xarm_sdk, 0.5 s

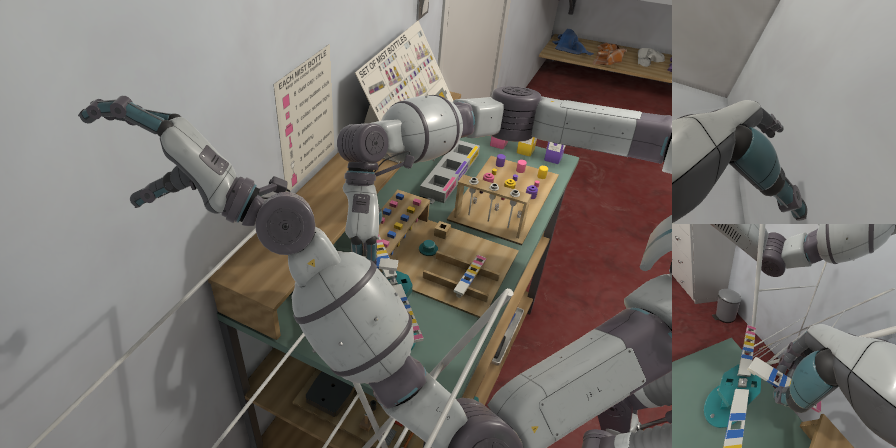R 684 290 268, 0 -1 -100, -38 93 -1, 21, tips 22 38 153, 33 79 154, 9 78 155. L 866 668 702, 91 38 -18, -20 0 -98, 119, tips 21 14 152, 30 -130 154, 6 -130 154. Camera 232 1080 1158, 42 -63 -65, -85 -53 -4
right.set_servo_cartesian([684.2, 290.3, 267.9, -179.5, -0.5, -157.7])
right.set_gripper_position(147)
right.move_thumb(21.5, 37.8, 153.1)
right.move_index(33.4, 79.2, 154.5)
right.move_middle(8.7, 78.5, 154.5)
left.set_servo_cartesian([865.8, 667.7, 701.8, -100.6, 4.1, -68.3])
left.set_gripper_position(850)
left.move_thumb(21.4, 13.5, 151.9)
left.move_index(29.9, -129.6, 153.6)
left.move_middle(5.8, -130.2, 154.5)

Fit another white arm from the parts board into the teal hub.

right.set_servo_cartesian([690.2, 318.7, 240.5, -179.3, -0.2, -136.5])
right.set_gripper_position(43)
right.move_thumb(22.5, 52.0, 149.5)
right.move_index(32.6, 72.4, 152.7)
right.move_middle(8.3, 71.6, 151.9)
left.set_servo_cartesian([865.6, 666.8, 701.7, -100.6, 4.1, -68.5])
left.move_index(30.0, -129.6, 153.6)
left.move_middle(5.8, -130.1, 154.5)
